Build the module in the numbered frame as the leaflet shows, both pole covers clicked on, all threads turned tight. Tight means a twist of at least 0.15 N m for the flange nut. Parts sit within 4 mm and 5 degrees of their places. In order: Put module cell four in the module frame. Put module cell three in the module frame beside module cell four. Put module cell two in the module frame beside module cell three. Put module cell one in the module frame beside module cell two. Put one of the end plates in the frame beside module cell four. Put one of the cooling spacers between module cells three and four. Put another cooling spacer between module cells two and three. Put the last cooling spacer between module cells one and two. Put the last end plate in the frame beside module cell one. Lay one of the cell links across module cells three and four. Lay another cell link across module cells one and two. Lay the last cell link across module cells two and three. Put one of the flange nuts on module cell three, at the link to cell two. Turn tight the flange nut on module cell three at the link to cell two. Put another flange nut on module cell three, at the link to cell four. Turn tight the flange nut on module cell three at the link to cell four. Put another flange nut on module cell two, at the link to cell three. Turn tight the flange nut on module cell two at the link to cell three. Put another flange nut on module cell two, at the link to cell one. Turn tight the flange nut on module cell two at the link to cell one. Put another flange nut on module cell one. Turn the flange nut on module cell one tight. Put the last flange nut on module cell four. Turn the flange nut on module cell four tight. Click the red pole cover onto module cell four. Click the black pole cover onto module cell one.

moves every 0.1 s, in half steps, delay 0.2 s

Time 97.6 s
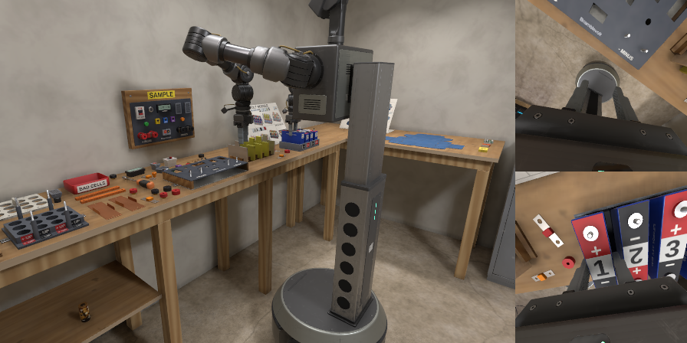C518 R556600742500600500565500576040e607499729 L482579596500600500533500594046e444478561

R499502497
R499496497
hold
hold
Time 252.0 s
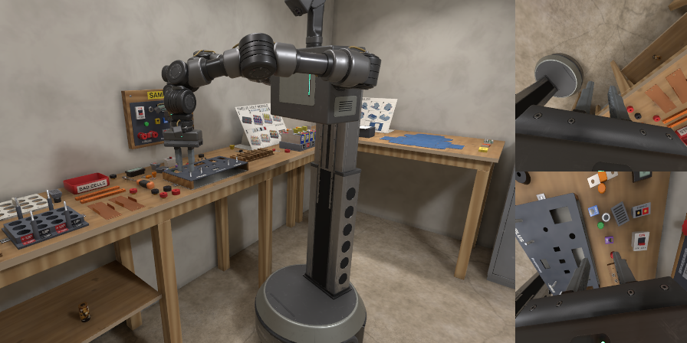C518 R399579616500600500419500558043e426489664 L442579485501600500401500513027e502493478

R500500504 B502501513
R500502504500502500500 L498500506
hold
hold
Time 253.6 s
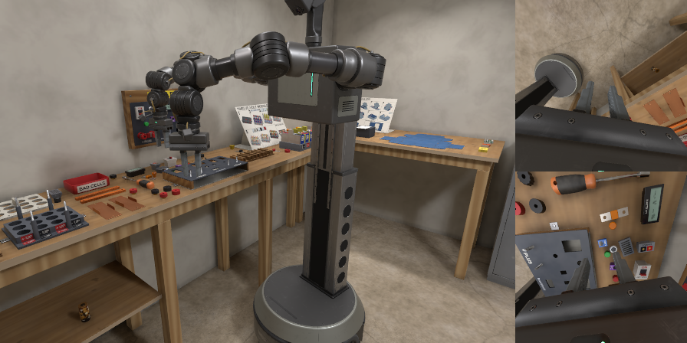C518 R382590601500600500415500553043e417495644 L447579478500600500400500506027e506493475

R436576481e488564426
R462568487
R483556495
R496532499
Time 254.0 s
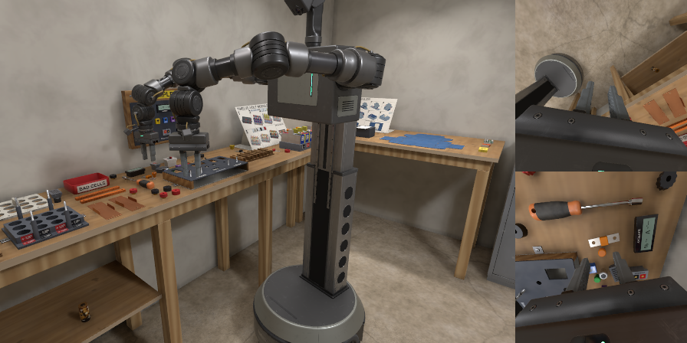C518 R370603598500600500414500551043e414506629 L447579478500600500400500507027e506493475

hold
hold
hold
hold
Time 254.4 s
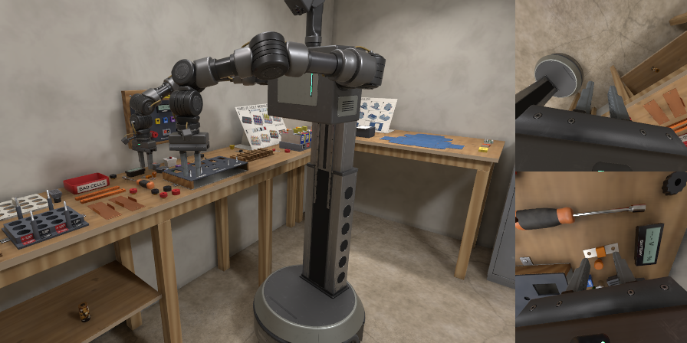C518 R369609597500600500414500551043e414508628 L447579478500600500400500507027e506493475

R502518501
R504536501
R504548501501500498500
R500546500
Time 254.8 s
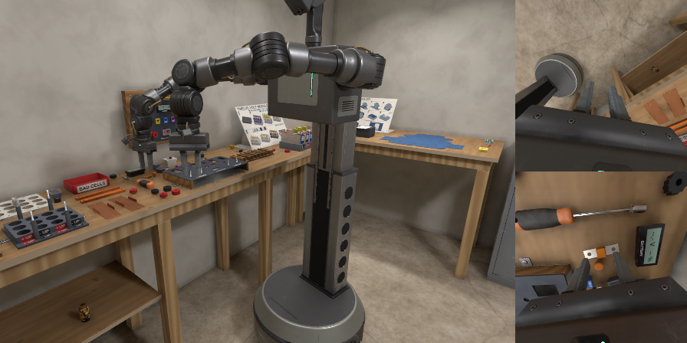C518 R370612597500600500414500551043e414511627 L447579478500600500400500507027e506493475

R500538500
R502528501
hold
hold
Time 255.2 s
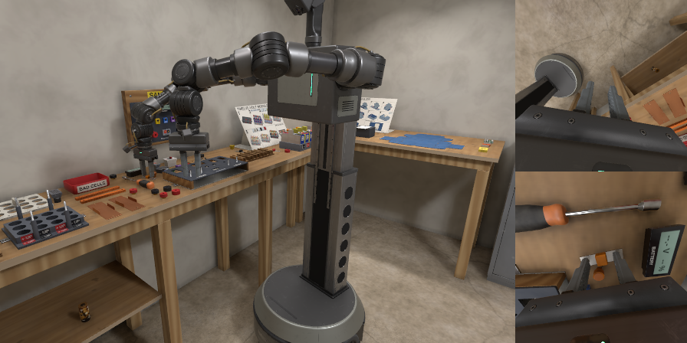C518 R370620597501600500414500551043e415516624 L447579478501600500400501507027e506493475

R500500500
R500500500500502500460
R500500500500500500460
R501498498500500500460
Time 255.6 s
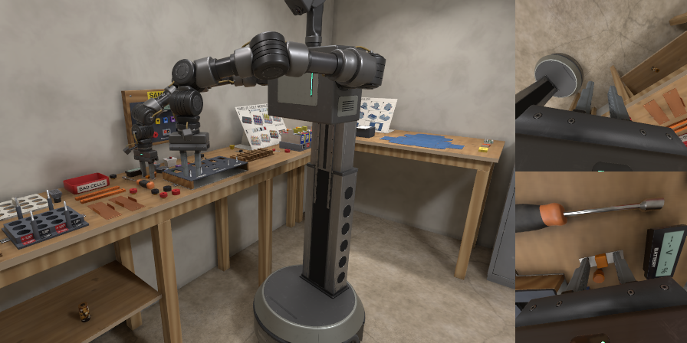C518 R370620598500600500414500551043e415517624 L447579478500600500400500507027e506493475

R500498500500500500464
hold
R500500500
hold
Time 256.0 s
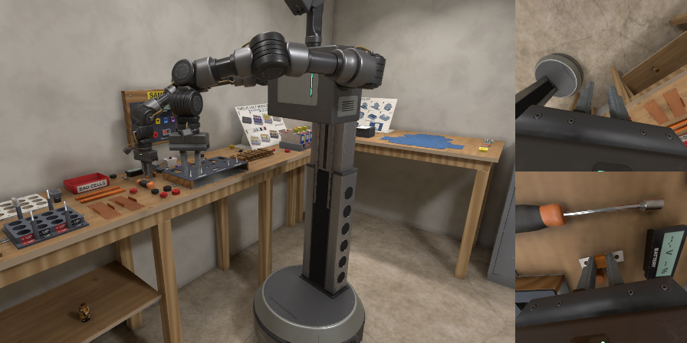C518 R370620597501600500414500552019e415516624 L447579478501600500400500507027e506493475

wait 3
R500472500 L517500479e517484474
R503442499 L536500454
R510404491 L560498425
R526388478 L570498416
R551394454500498500500 L566498421
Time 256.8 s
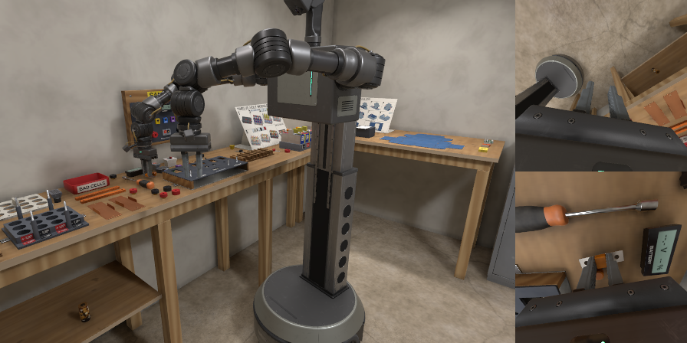C518 R369614597500600500414500552019e414510628 L451579472501600500400501507027e511490467

R576418433 L550498440
R593448419501496498500 L526500467
R598464412e499476476
R601474409501496498500e498478462
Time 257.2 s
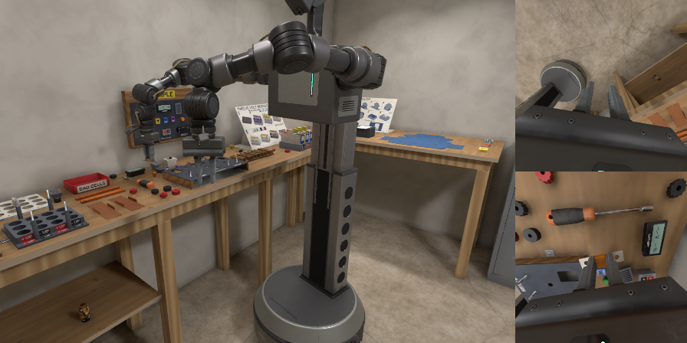C518 R382594586500600500414500550019e414499631 L463579458500600500400500506027e520489456

R602474407e498484452
R604474406500498500500e499484444 L502498501499500502500
R604472406500498500500
R604474408500496500500e506470421
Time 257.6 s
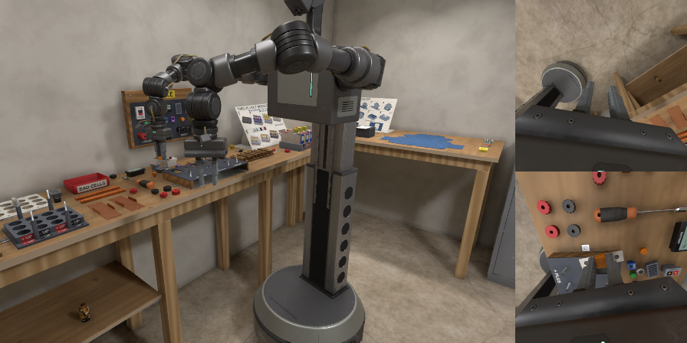C518 R399590571500600500413500549019e414496623 L462579458501600500400500507027e520489456

R601472409e511468408
R602474407499496497500e516468405
R602472407
R598474412
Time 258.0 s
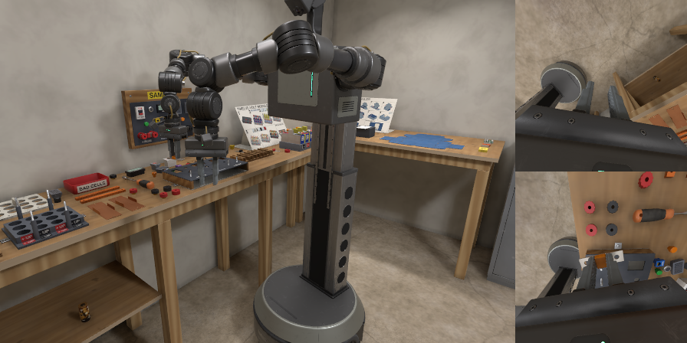C518 R419585553499600500412499547019e416490606 L463579458500600500400500507027e521489455

R593474419500498500500e532470405
R577480432e534466415
R558484448500498500500 L500500500
R533492472
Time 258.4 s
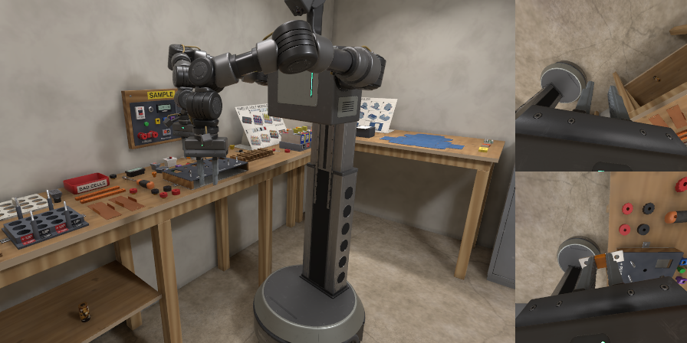C518 R438579535500600500411500546019e421485588 L463579458500600500400500507027e521489455

R513496490
hold
hold
hold
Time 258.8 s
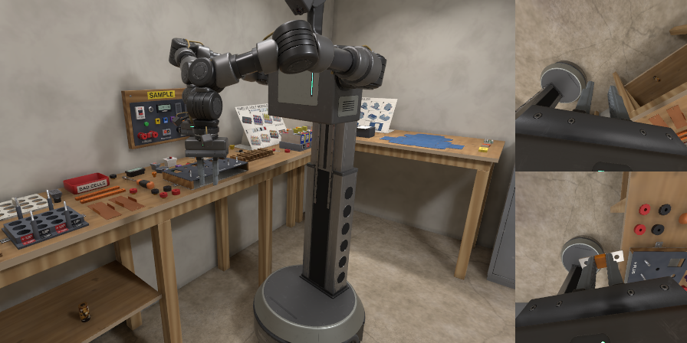C518 R443578531500600500411500546019e423484584 L463579458500600500400500507027e521489455

B497500501
B490500503
B478500506
B466500510
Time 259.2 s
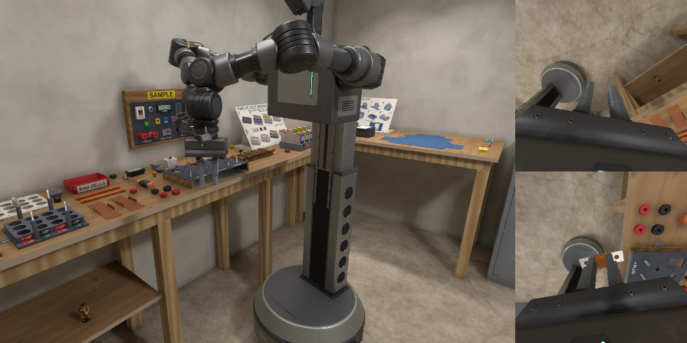C518 R443579532500600500411500545019e425484585 L463579458500600500400500506027e522489456

B455499514
B447499517
B440499517
B434499517
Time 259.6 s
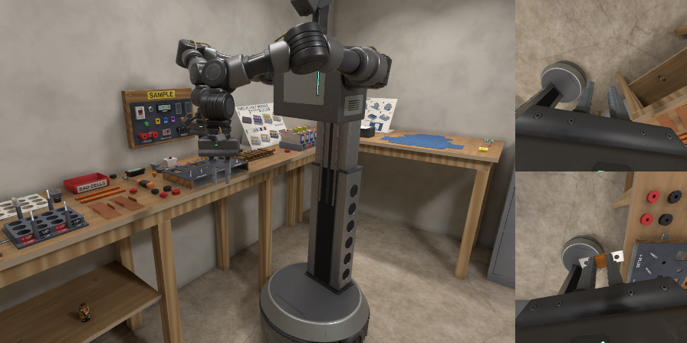C518 R455579538501600500410501543019e438485591 L477579465500600500400500504027e539489466

B431499518
B430498518
B433498518
B436499516
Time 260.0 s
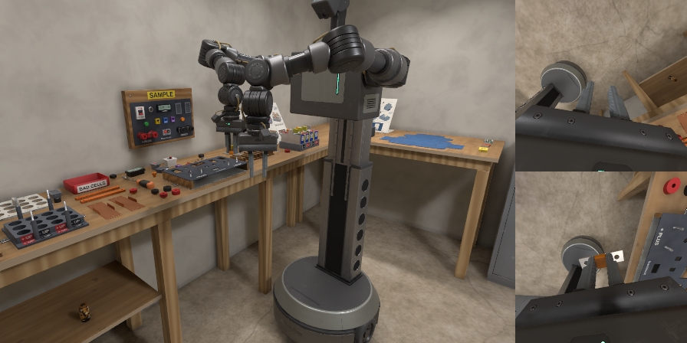C518 R479579550500600500408500539019e459485602 L505579478500600500400500499027e567489482

B440499513
B447499512
B458499511
B468499507
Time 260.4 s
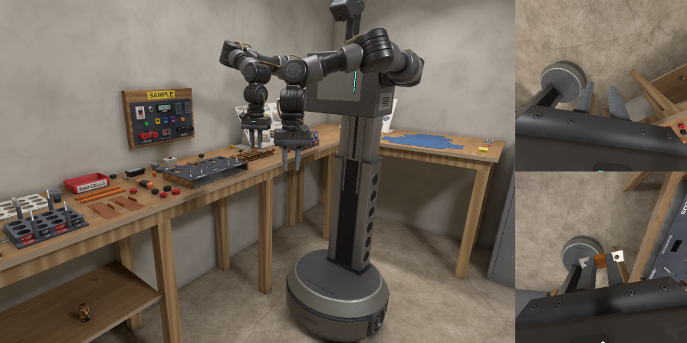C518 R503578564500600500406500534019e477485613 L533578494499600500400499494027e590489498

B479500504
hold
B499500497
B501500492
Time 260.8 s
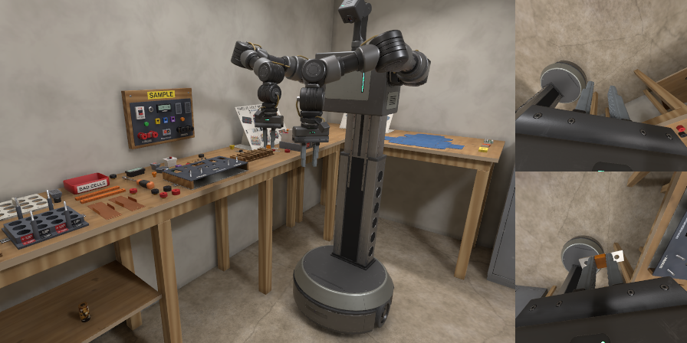C518 R511578569500600500405500532019e484485618 L542578500499600500400499492027e599489505

B500500485
B500500479
L502496505 B500500473
B500500467
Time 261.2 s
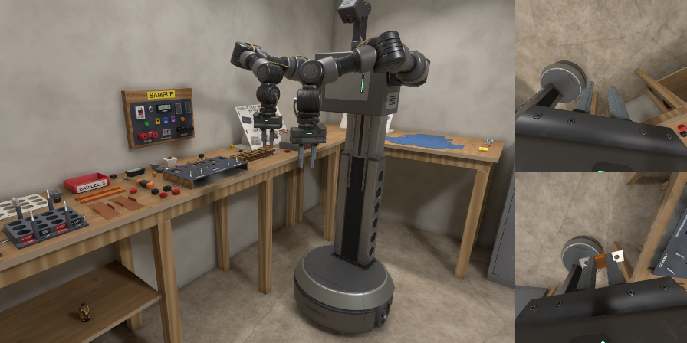C518 R508579572500600500406500535019e483485623 L537579501500600500400500495027e594489506

R497500501 B500500461
B500500456
L497500501 B500500451
B500500447
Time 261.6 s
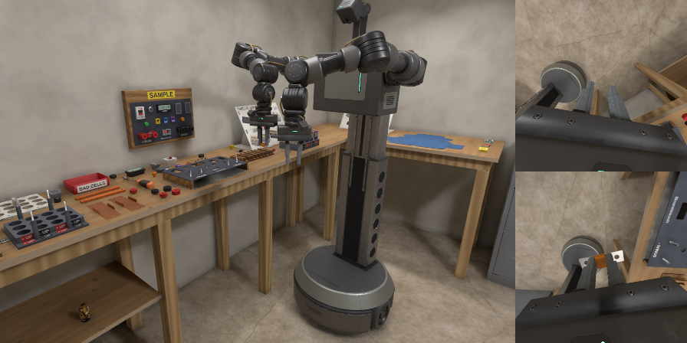C518 R503578584500600500410500544019e483484638 L524579511500600500400500505027e580489510

R501498503 B500500441
B500500437
R499500502 L499500502 B500500432
B500500428
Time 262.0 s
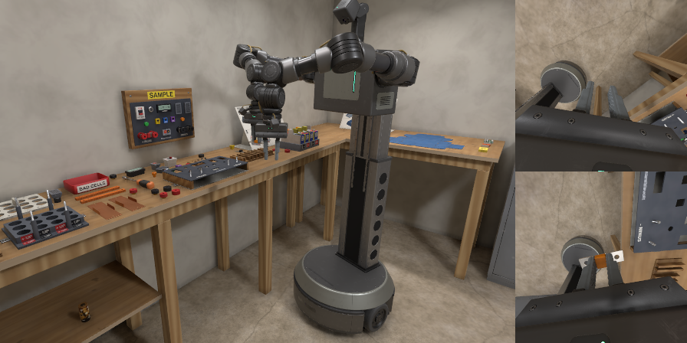C518 R496578603500600500418500558019e485484661 L506579528500600500402500520027e560489518

R501500503 B500500424
B500500422
B500500419
B500500416
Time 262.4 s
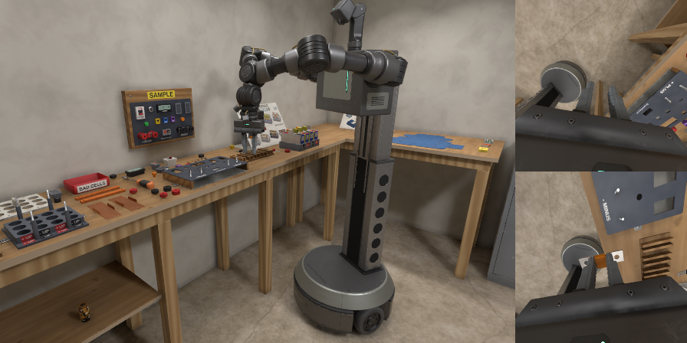C518 R492579634500600500434500575019e494485690 L483579559500600500410500543027e536489534

B500500413
B500500412
L501498503 B500500411
B500500409
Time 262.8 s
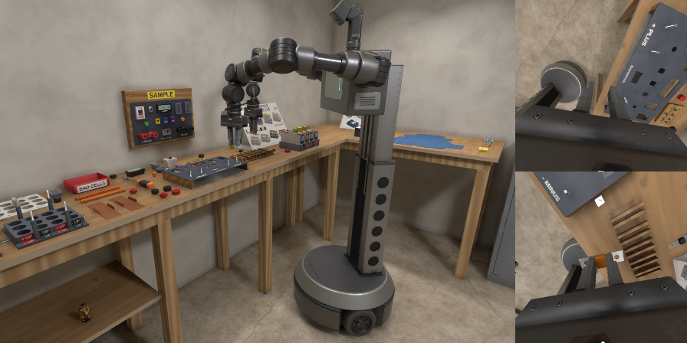C518 R495579662500600500452500588019e511485720 L470579590500600500421500561027e514489558

B500500409
B500500409
B500500410
B500500411
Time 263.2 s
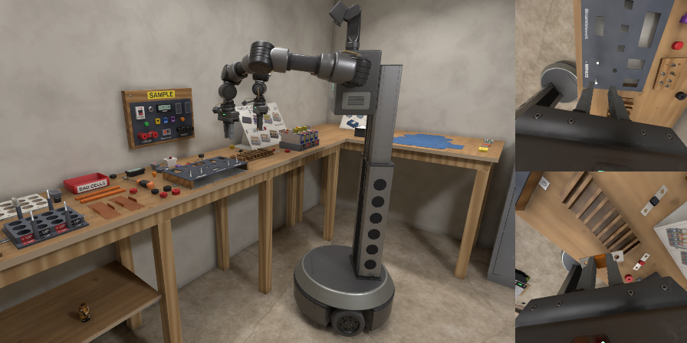C518 R508579698500600500479500598019e536485746 L463579636500600500442500582027e498489589

L501500498 B500500411
B500500413
B500500415
B500500418
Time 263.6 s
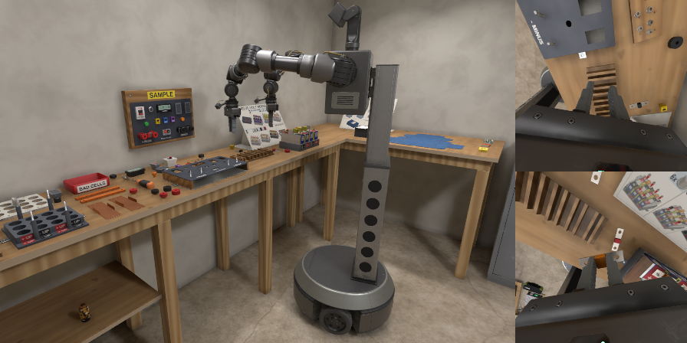C518 R527579724500600500504500600019e567485764 L468579676500600500465500593027e490489622

B500500420
B500500424
B500500428
B500500431
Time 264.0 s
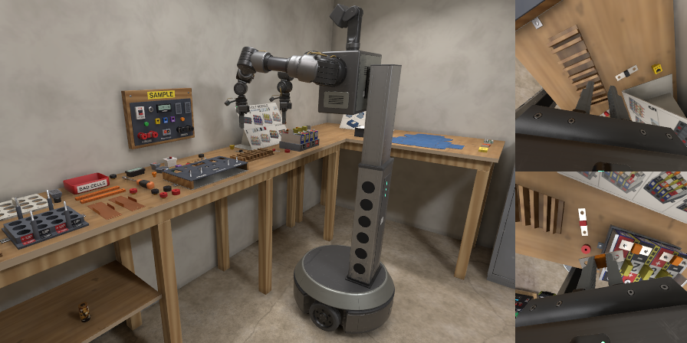C518 R550579744500600500527500596019e597485773 L482579710500600500487500599027e490489652

B500500435
B500500441
L499500497 B500500445
B500500451
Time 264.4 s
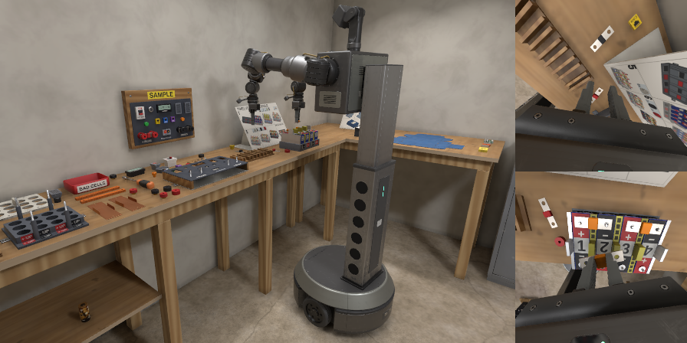C518 R569579754500600500543500590019e624485775 L496579732500600500503500600027e496489677

B500500455
R498500499 L499498497 B500500461
R498500499 B500500467
B500500473
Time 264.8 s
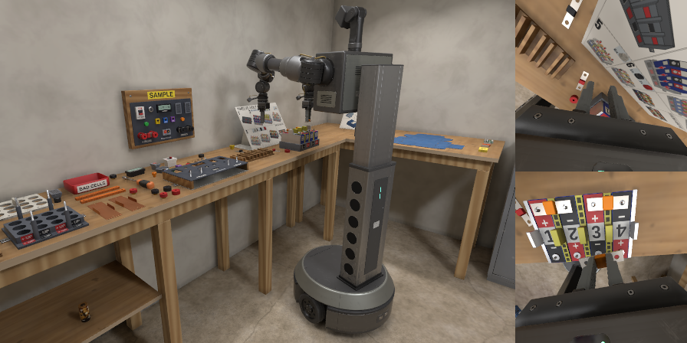C518 R586579761500600500555500584019e642485774 L511579749500600500517500598027e502489693

L498500499 B500500479
B500500485
R496498499 L497500497 B500500491
hold
